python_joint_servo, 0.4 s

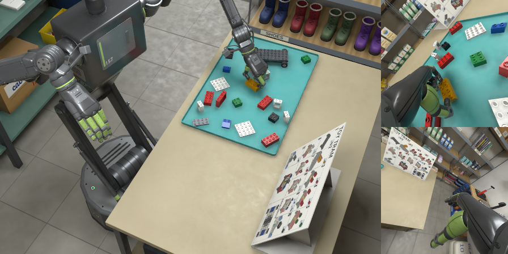R joints 6 114 31 118 -73 79 -142, 368 -326 1262, 0 0 -100, 100 0 0, 96, tips 15 -12 123, 21 106 124, 4 106 125, -13 107 122, -28 104 102. L joints 61 87 -96 105 57 -23 31, 407 434 841, -1 0 -100, -99 13 1, 30, tips 16 -16 108, 16 -78 108, 6 -44 71, -10 -40 63, -21 -39 57. Torso joints 457. Base. Camera 1169 -771 2323, -43 45 -78, 75 66 -3
right.servo_j([0.106, 1.988, 0.543, 2.051, -1.268, 1.378, -2.471])
right.gripper.move(0.096)
right.move_thumb(0.015, -0.012, 0.123)
right.move_index(0.021, 0.106, 0.124)
right.move_middle(0.004, 0.106, 0.125)
right.move_ring(-0.013, 0.107, 0.122)
right.move_little(-0.028, 0.104, 0.102)
left.servo_j([1.073, 1.522, -1.667, 1.839, 0.994, -0.408, 0.543])
left.gripper.move(0.030)
left.move_thumb(0.016, -0.016, 0.108)
left.move_index(0.016, -0.078, 0.108)
left.move_middle(0.006, -0.044, 0.071)
left.move_ring(-0.010, -0.040, 0.063)
left.move_little(-0.021, -0.039, 0.057)
torso.move(0.457)
base.move(0.000, 0.000, 0.000)

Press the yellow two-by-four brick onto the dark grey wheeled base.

left.servo_j([1.113, 1.577, -1.622, 1.880, 1.150, -0.471, 0.384])
left.gripper.move(0.015)
left.move_thumb(0.017, -0.027, 0.105)
left.move_index(0.018, -0.067, 0.105)
left.move_middle(0.006, -0.044, 0.066)
left.move_ring(-0.009, -0.040, 0.058)
left.move_little(-0.021, -0.039, 0.053)
